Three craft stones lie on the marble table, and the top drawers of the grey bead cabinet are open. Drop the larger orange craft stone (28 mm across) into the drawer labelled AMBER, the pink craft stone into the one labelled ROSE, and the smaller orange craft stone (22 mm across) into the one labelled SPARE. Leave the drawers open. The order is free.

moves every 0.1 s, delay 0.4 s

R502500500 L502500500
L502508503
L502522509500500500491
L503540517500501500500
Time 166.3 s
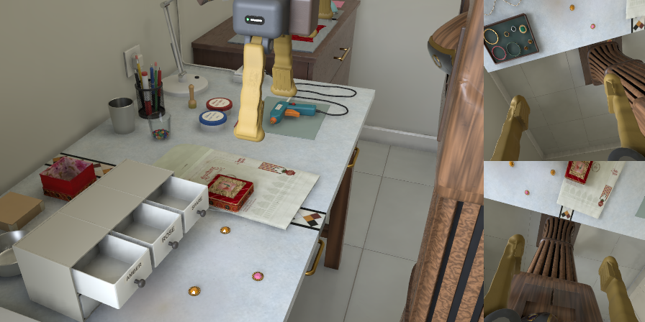C531 R532558450500600500537500593100e580488507 L508559368500600501538499593100e571465395

L503553523500501500490
L503560525e454524512
L503563526500501501487e451528512
L503564526e449532510
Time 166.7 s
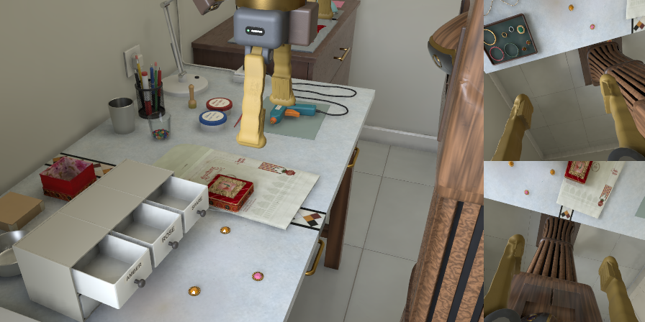C531 R532558450500600500537500593100e580488507 L508565371500600500538500593091e568466396

L504564526500502501486e448535508
L504564526e447540507
L504564526501502500488e448544507
L503564526
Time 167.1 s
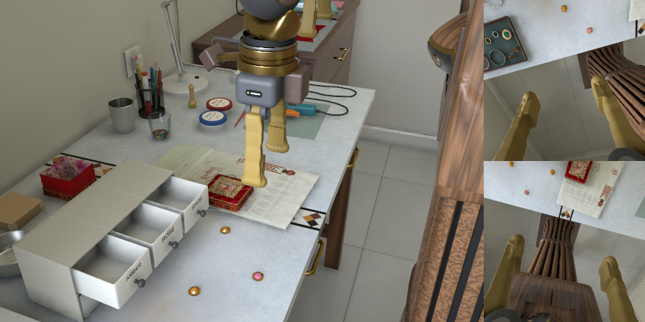C531 R532558450500600500537500593100e580488507 L508586380500600500539500592069e557472398

L503564525501502501491
L503565525
L504565524
L504565524500501500500
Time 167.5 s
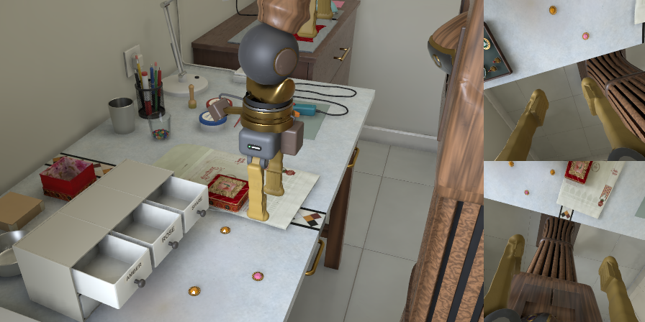C531 R532558450500600500537500593100e580488507 L509608389501600500541500591047e541483397

L504565524500501500500
L505562522
L505558521501501501497
L505548517
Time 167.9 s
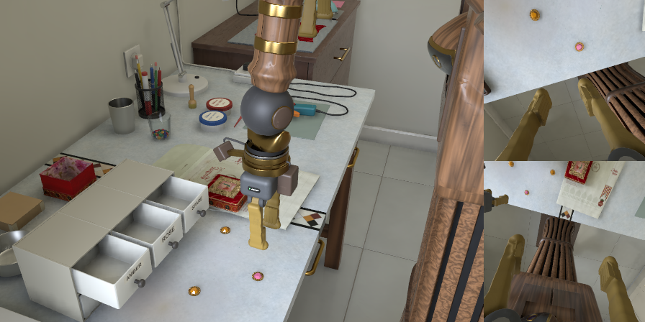C531 R532558450500600500537500593100e580488507 L509630398501600500542500591038e527500397

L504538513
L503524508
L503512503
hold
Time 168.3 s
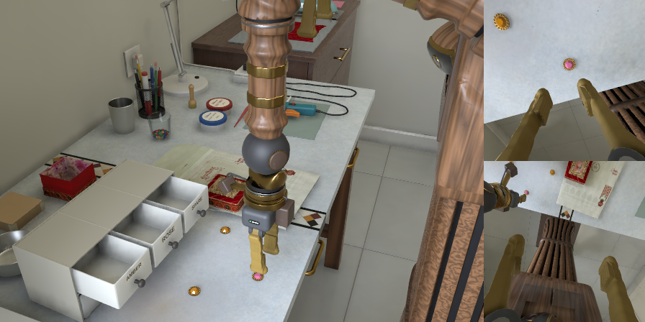C531 R532558450500600500537500593100e580488507 L510651406501600500544500590035e520519400

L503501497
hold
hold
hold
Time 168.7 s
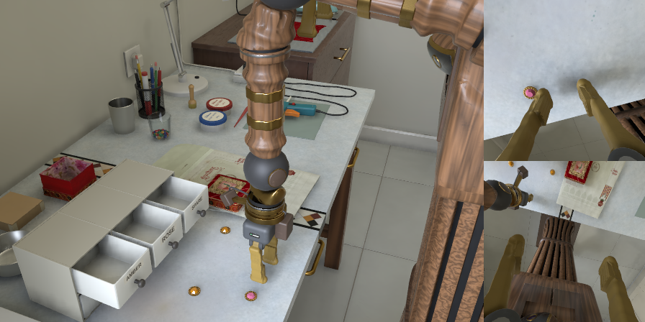C531 R532558450500600500537500593100e580488507 L510657408500600500544500590035e520525402

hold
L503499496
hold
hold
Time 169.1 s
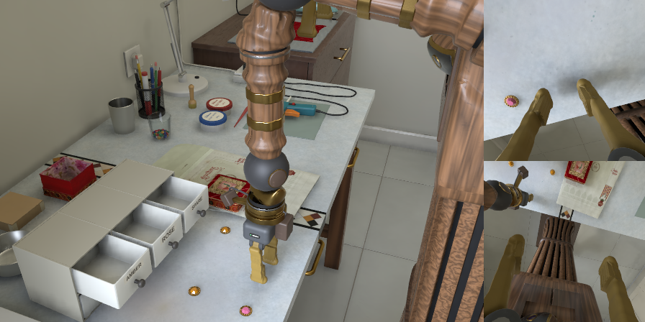C531 R532558450500600500537500593100e580488507 L510657408500600500544500590035e519526402

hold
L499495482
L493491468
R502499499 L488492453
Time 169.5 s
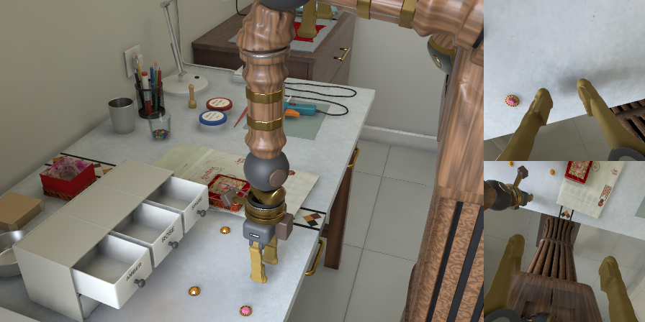C531 R532558450500600500537500593100e580488507 L510656408500600500544500590035e519525402

L486498449
L488505454
L490508465499500500500
L495507478
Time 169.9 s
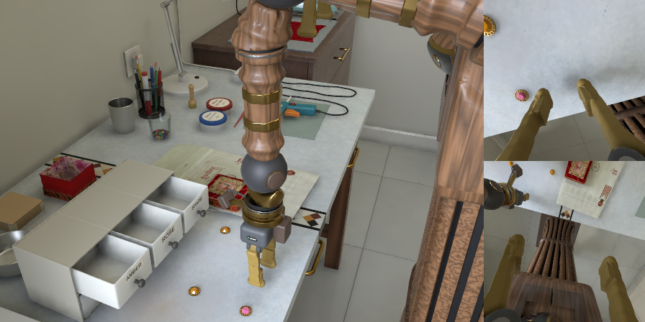C531 R532558450500600500537500593100e580488507 L508654401500600500544500590035e517523394

hold
hold
hold
hold
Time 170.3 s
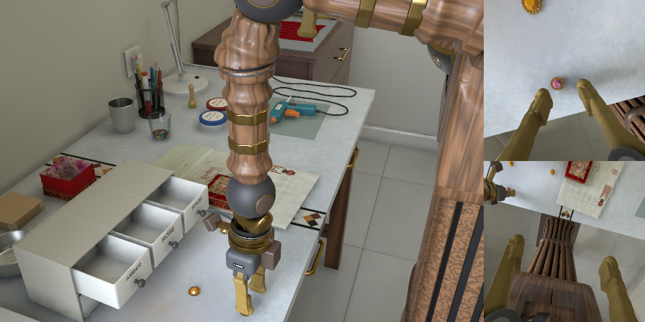C531 R532558450500600500537500593100e580488507 L503656389500600500544500590035e513525384

hold
hold
L504500498
hold
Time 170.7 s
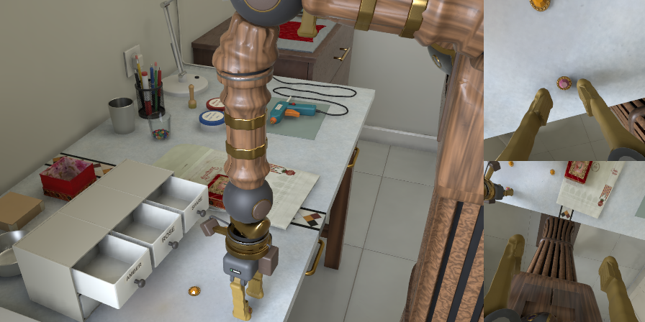C531 R532558450500600500537500593100e580488507 L503656388500600500544500590035e513525384

hold
hold
L502501497500499500493
L502502497
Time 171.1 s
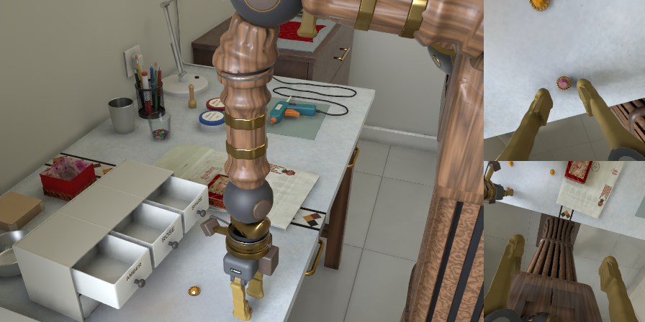C531 R532558450500600500537500593100e580488507 L503657388500600500544500590035e513525384

L501504497500499501500
L501506498
L500507498
L500506499
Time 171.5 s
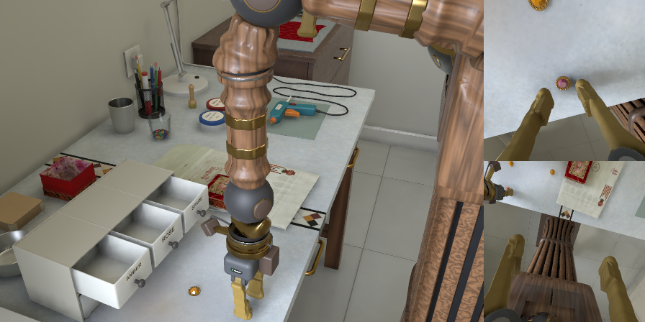C531 R532558450500600500537500593100e580488507 L503657388500600500544500590028e513526384

L500506499
L501506499
L500506499
L500505499
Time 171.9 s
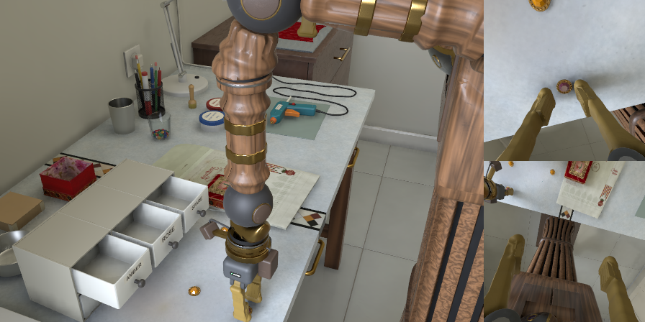C531 R532558450500600500537500593100e580488507 L502659388500600500543500590028e513528384

L500505500
R502500500 L502499498
hold
hold
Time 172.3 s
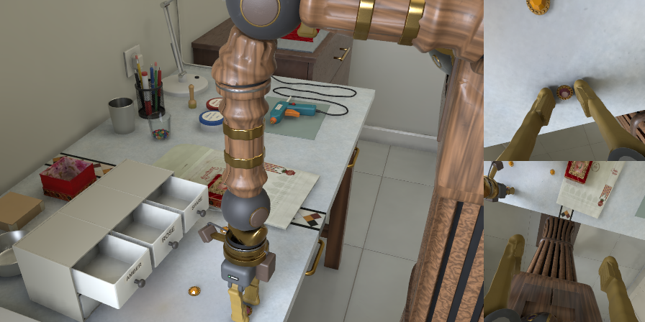C531 R532558450500600500537500593100e580488507 L502661389500600500543500590028e513529385

hold
hold
hold
L502501497500500500496
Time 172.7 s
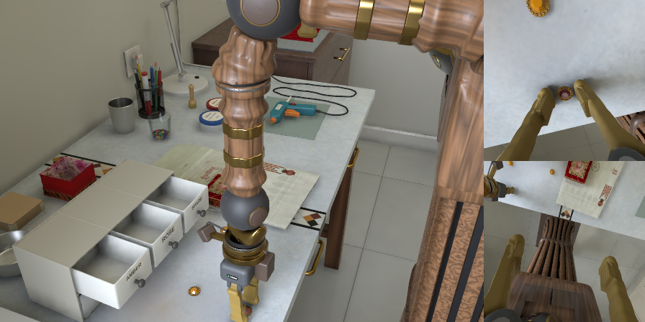C531 R532558450500600500537500593100e580488508 L501661389500600500543500590028e513529385

L503503497500500500485
hold
hold
hold
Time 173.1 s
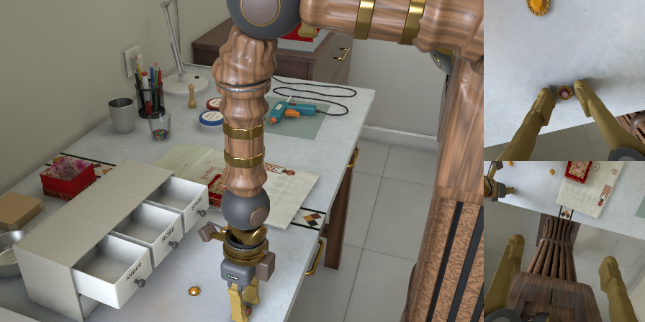C531 R532558450500600500537500593100e580488508 L501660389500600500543500590024e513529385

hold
hold
L496493506
L487483514
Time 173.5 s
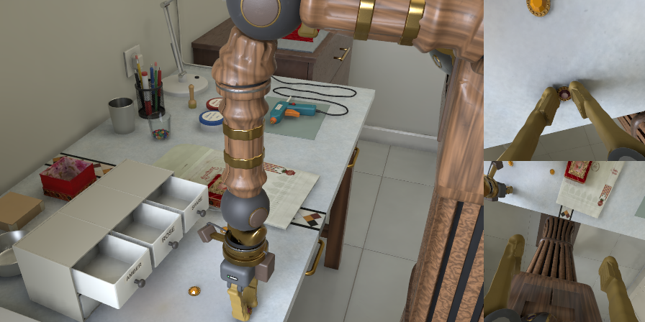C531 R532558450500600500537500593100e580488508 L501661389499600500543500590016e513530385

L478467522
L474456523
L472449521
L470447518501500500500
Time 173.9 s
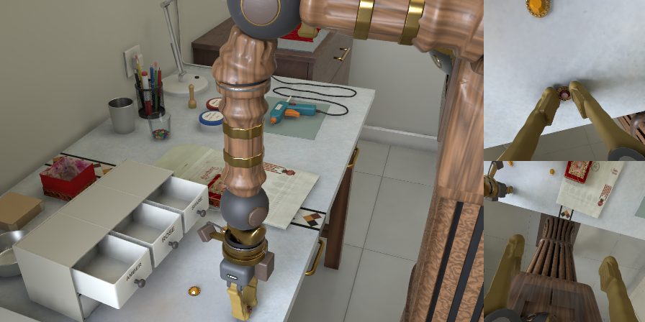C531 R532558450500600500537500593100e580488508 L499659391500600500544500590016e514528389

L467448516
L464450515
L460456516e510508522
L456462517
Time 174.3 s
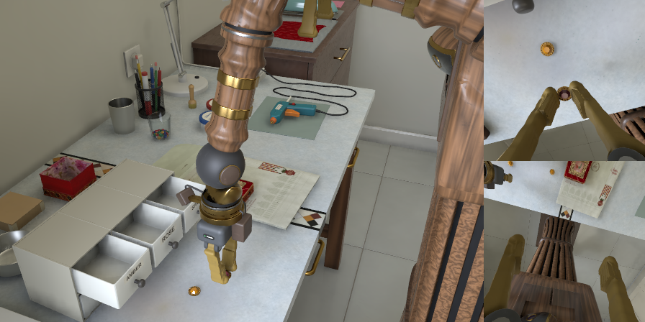C531 R532558450500600500537500593100e580488508 L490643399500600500543500590016e522517402

L455475519
L457487519
L465503515
L474515512
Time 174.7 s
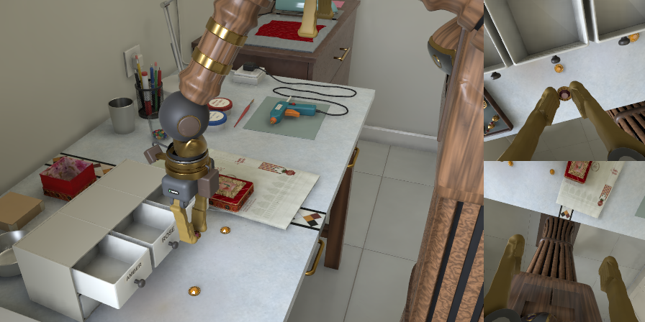C531 R532558450500600500537500593100e580488508 L476628405500600501543500590016e527512409

L485528507
L494536504
L500536500
L503529499
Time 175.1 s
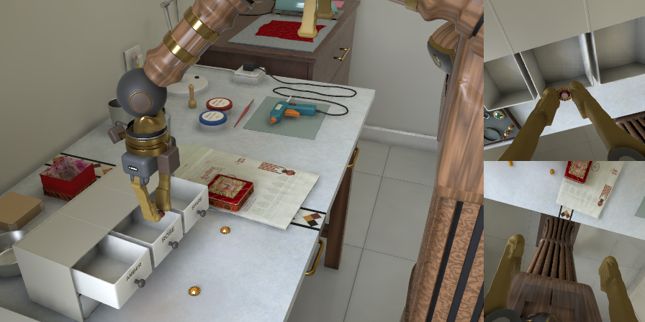C531 R532558450500600500537500593100e580488508 L462627411501600500544500590016e524522409

L503517499
hold
L503501499
hold
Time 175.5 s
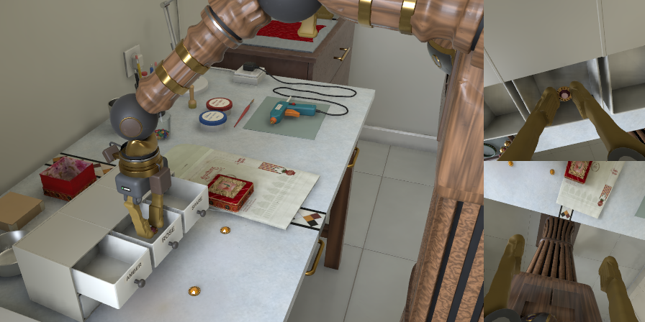C531 R532558450500600500537500593100e580488508 L460638412500600500544500590016e522533407

hold
hold
L503498499501500500509
hold
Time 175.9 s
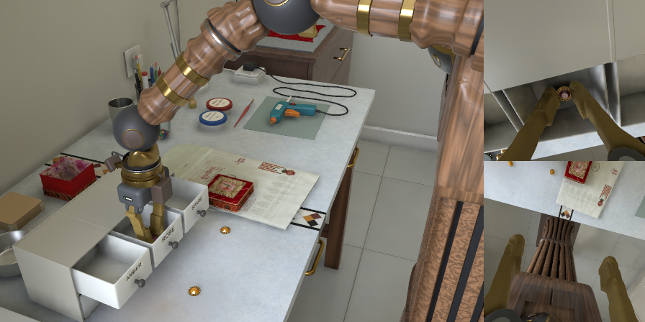C531 R532558450500600500537500593100e580488508 L460641413500600500544500590016e521535407

hold
L503498499500500500500
hold
hold
hold
